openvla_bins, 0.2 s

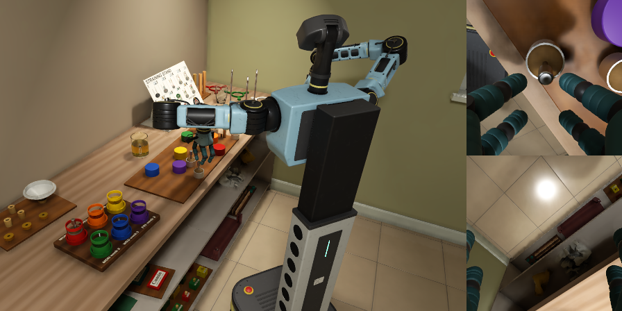R 362 -246 1700, -6 86 51, -90 18 -40, 112, tips 19 -66 131, 19 66 131, -19 66 131, -19 -66 131. L -131 13 1572, -6 86 51, -58 -45 68, 26, tips 19 20 132, 19 -22 131, -19 -23 131, -19 21 131. Base. Camera 927, 6 -86 -51

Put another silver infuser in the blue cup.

128 128 128 128 128 128 255 128 128 128 128 128 128 128 128 128 128 128 128 127 133 131 128 128 128 25 128 126 128 128 130 128 128 132 128 128 126 128 128 128 128
